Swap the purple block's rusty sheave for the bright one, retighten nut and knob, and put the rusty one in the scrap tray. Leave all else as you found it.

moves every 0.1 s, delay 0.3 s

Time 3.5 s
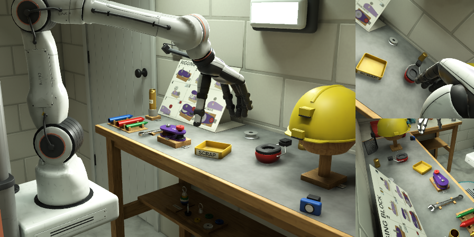C515 R529580557500600500575500567136t521485675i530648677m506649678r482650673l460647646e405503538

hold
B504503500
B515511500
R500500502 B527520500
B533525499
B531524499
B522517500
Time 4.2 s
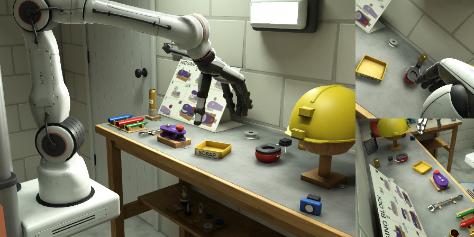C515 R530580561501600500575499566136t521484675i530648677m506649678r482650673l460647646e406503541

B510507500
hold
hold
hold
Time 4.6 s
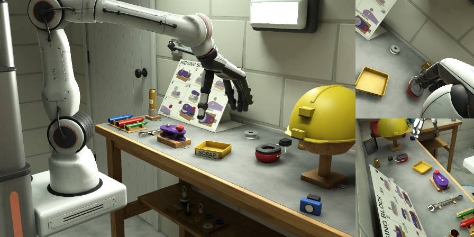C515 R533580577500600499575500566136t521484675i530648677m506649678r482650673l460647646e409503556

hold
hold
Ri501500500r500497501
Ri502500500m501500500r500465500l501486506
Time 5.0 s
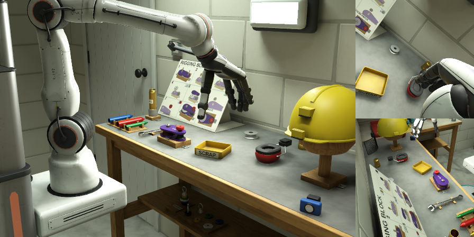C515 R533580576500600500575500566136t521484675i530648677m506649678r482650673l460647646e409503557

Ri503500500m502500500r501423476l505444506
Rm503500500r503420439l510414475
Rr503452432l509432438
Rr502486455l505471442
Rr501498484l500498467
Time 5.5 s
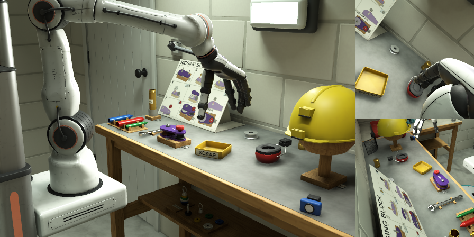C515 R533580576500600500575500566136t521484675i532648677m507649678r482604669l462622654e409503557

Rl501500493
R499500501t500503501i501494501m500497500r500501495l500501495
R496499507500501500500t500509501i501488501m500491500r500501495
R491499514500502500500t500511501i500486500m500488500
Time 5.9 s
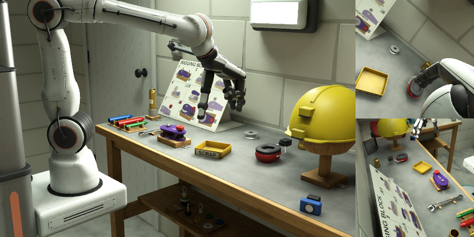C515 R533580576500600500575500566136t521484675i533648677m509649678r486556599l470554590e409503557

R486499522500504500500t500511500i500489500m500488500
R482499527500505500500t500511500i500489500m500488500
R481499531500505500500t500512500i500487500m500488500
R481500530500505500500t500513500i500488500m500488500
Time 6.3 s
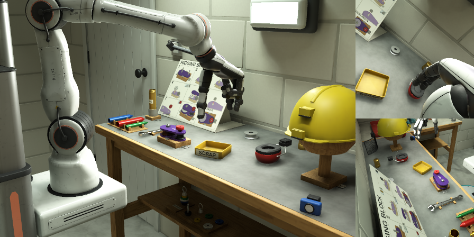C515 R532580578500600500576500566128t521491677i534638678m509643678r486557595l470555585e407503556

R481500530501505500500t500512500i500488500m500488500
R482499530501505500500t500511500i500488500m500488500
R482499530500505500500t500510500i500495500m500488500
R481500530500505500500t500510500i500495500m500495500
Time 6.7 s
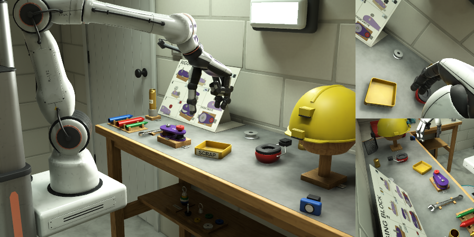C515 R523580592500600499581501559093t521508677i534620678m509624678r486557594l470555585e398505553

R481500530501505500500t500503500m500495500
R482500530501505500500t500503500
R481500531501505500500t500501500i500499500m500498500
R482500530501505500500t500508499i500496499m500496499r500501497l501500498
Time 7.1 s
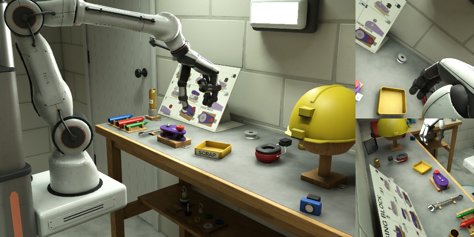C515 R515580605500600499585500552067t521522677i534610678m509610678r486557594l470555585e393507547

R482500530501505501500t500501500i500499500m500499500r500500499l501500500
R482500531500505501500i500501500
R482500531500505501500t500498500r500500501l500500501
R482500530501505500500
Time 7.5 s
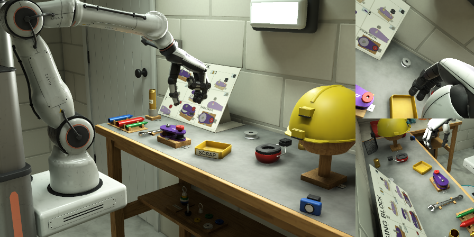C515 R507580618501600500589499545059t521526676i534606678m509607678r486557593l470555584e394507540

R482499530501505500500
R483499528500505501500
R486500523500504501500
R490500516
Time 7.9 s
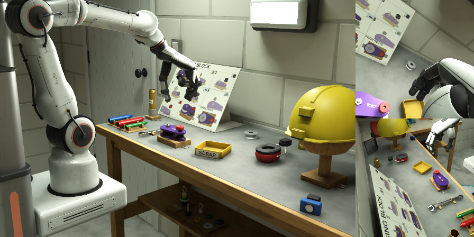C515 R500580630500600499592500539059t521526676i534607678m509607678r486557594l470555585e401506538

R495500508501501501500
hold
hold
hold
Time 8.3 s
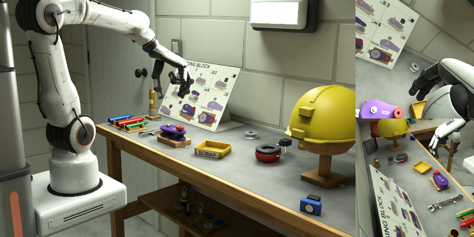C515 R493580642501600499595500532059t521526676i534607678m509607678r486557594l470555585e407505540

hold
hold
R500499498
hold
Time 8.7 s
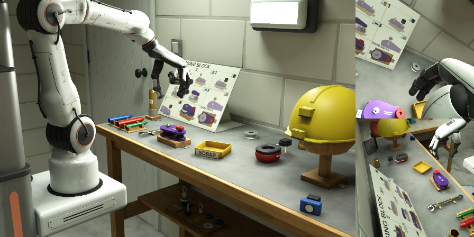C515 R493580643500600500595500531059t521526676i534607678m509607678r486557594l470555585e408505541

hold
hold
R501502499500508500500t500503500i500497500m500497500
R502504499500518500500t500505500i500496500m500495500
R504507500499529499500i500496500m500495500
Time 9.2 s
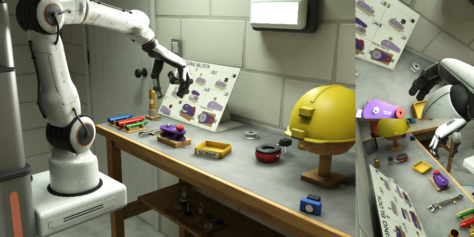C515 R493580642500600500595500531059t521526676i534607678m509607678r486557594l470555585e407505540

R505510499499537500500t500504500i500496500m500495500
R505511499499540500500i500496500
R505510499499541500500t500503500i500496500
R505511500499541500500t499500500i500501500
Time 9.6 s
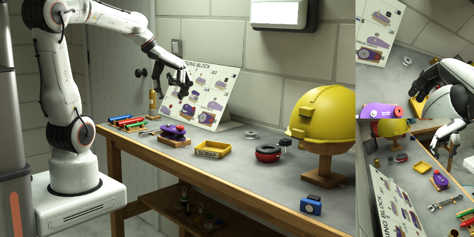C515 R493582642500600500600500506051t522530676i534603678m509602678r486557594l470555585e411504545

R505511499498540500500t500506499i500498499m500496499r500500498l500500498
R505511499498541501500t500499500i500501500m501500500r499500500l501500500
R505511499499541501500t500505499i500497500m500498499r500500499l500500499
R505512499499541501500t500499501i500500501m500501501r500500501l500500501
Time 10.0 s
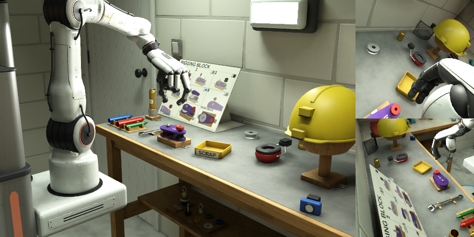C515 R495586642500600501585500448045t522533676i534599678m509599678r486557594l470555585e420503562

R505511499499541501500t500503500i500499500m500498500l501500500
R506511498499541501500t501510498i499496499m500495499r500501497l501501497
R505511498500540501500t500499500i501500500m500501500r500500501l500500501
R505511498500541501500i500501501
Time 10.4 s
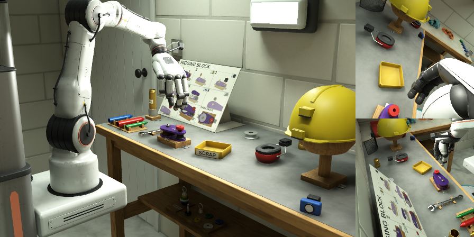C515 R497591642501600501539500408040t521536676i534598678m509597677r486557593l469555584e431507580

R505510498500541501500r500500502
R505511498500542501500l501500500
R505510498501541500500
R505510497501541500500
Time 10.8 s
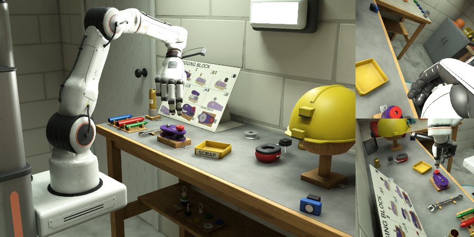C515 R499595642501600500486500401036t522539676i534597678m509596677r486557593l470556584e442514592

R504509497501539501500
R504508498501533501500
R503504498502523500500
R501502498502512500500
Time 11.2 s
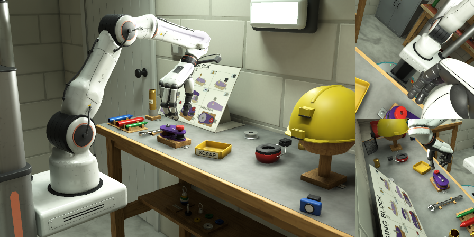C515 R501600641501600499431500428042t521535676i533598678m509598678r486557594l470555585e452519593

hold
hold
hold
R499503499
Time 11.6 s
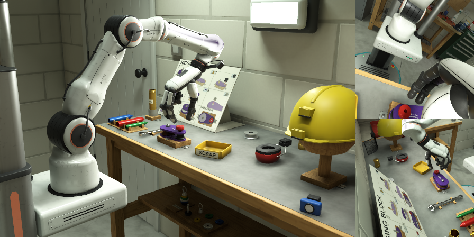C515 R503603641500600499406500465042t521535676i533598678m509598678r486557594l470555585e456519590

R499508499
R498513499
R499516498500500499500
R499514498
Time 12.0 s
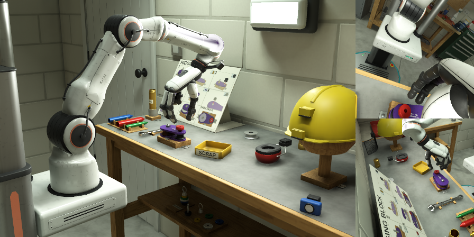C515 R503604641500600500407500464042t521535676i533598678m509598678r486557594l470555585e456519590

R499509499
R500505499
R500503499
R500502499
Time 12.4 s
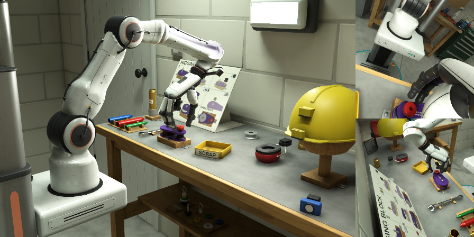C515 R502610641501600500407500464042t521535676i533598678m509598678r486557594l470555585e456520591

hold
hold
Rt500502500i500496499m500497500
Rt500508500i500490499m500492500
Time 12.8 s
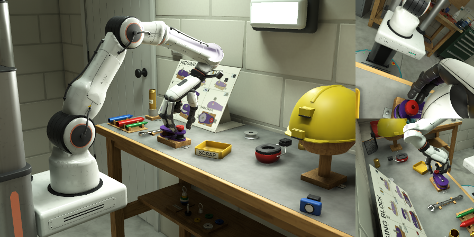C515 R503612641501600500407501464042t521535676i533598678m509598678r486557594l470555585e457520591

Rt500511500i500488500m500488500
Rt500510500i500496500m500495500
Rt500503501i500502500m500500499
Rt500500499i500496499m500497499
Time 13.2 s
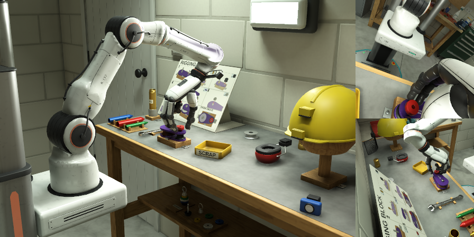C515 R503612641501600500407501464035t521538676i533593678m509594678r486557594l470555585e457520591

Rt501506497i499491498m500493498r500500497l500500497
Rt501513495i498488497m499490497r500500496l501500496
R500499499t501516495i498489497m499490496r500500496
Rr500500496l501501496
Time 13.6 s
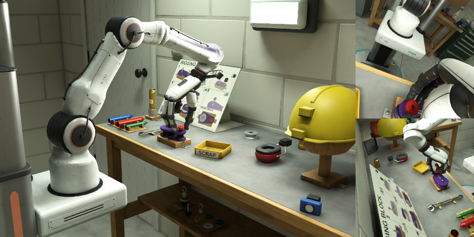C515 R503612641501600500407501464025t521545677i534591678m509590678r486557594l470555585e457520591

Rt502515496r500500496
Rr500501496l501501497
Rr500501496l500501497
R500499499500498500500
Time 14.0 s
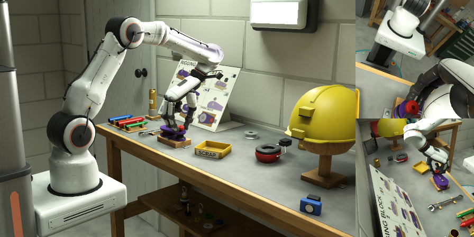C515 R502612641500600500407500464021t521546675i534588678m508588678r486557589l470556580e457520591

R500499499500489500500r499501496l500501497
R500498500500478500500
R500499500500464499500t501515496m500492497r499501497l500501497
R500499500500453499500
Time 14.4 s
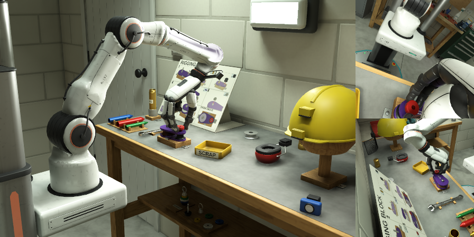C515 R502612641500600500408500461021t522546676i534588678m508587677r487558584l470558576e457520591

R500499500500449499500r500502498l500501499
R500499500499449499500
R500499500499447499500
R500499500499447499500
